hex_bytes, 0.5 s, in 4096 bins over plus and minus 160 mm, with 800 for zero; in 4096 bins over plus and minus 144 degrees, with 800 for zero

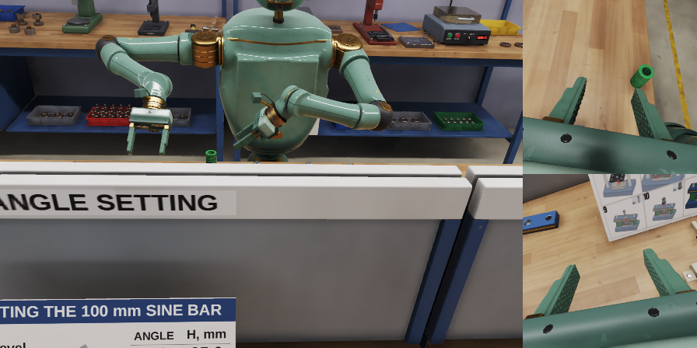R -297 638 1129, -4 59 -81, -100 -1 5, 80. L -40 650 1226, -75 65 5, 7 1 100, 57. Base. Camera 806, 2 53 85, 100 -4 0

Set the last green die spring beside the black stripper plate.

8008008008008008004648FAB46C447BB7F8840751800800800
